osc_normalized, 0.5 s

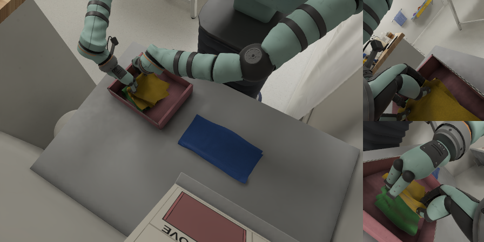R 444 -233 854, 0 1 -100, 6 100 1, 0, tips 14 35 102, 19 47 104, 3 48 104. L 368 -230 854, 0 0 -100, 3 100 0, 0, tips 13 -35 103, 17 -47 105, 3 -47 104. Base. Camera 674 181 1598, -28 -23 -93, -57 82 -3

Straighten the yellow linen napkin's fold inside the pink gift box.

[-0.002, -0.102, -0.083, 0.000, 0.000, 0.000, 1.00, 0.000, 0.000, 0.000, 0.000, 0.000, 0.000, 0.000, 0.000, 0.000, -0.001, -0.104, -0.088, 0.000, 0.000, 0.000, 1.00, 0.000, 0.000, 0.000, 0.000, 0.000, 0.000, 0.000, 0.000, 0.000, 0.000, 0.000, 0.000]
